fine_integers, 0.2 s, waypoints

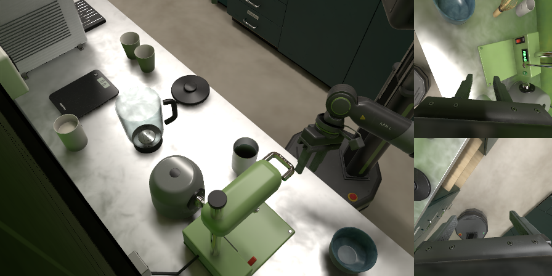R 641 -234 239, 0 0 -100, 0 -100 0, 110. L 358 485 197, 22 38 -90, 84 39 38, 43. Camera 593 963 1034, 4 -55 -83, -100 -6 -1
64102,-23415,23896,31388,2,-30,11000,35845,48502,19742,-15762,-26132,-7178,4260

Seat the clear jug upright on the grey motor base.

64096,-23416,23886,31401,4,-15,11000,38663,45235,19211,-17508,-24579,-7841,4260
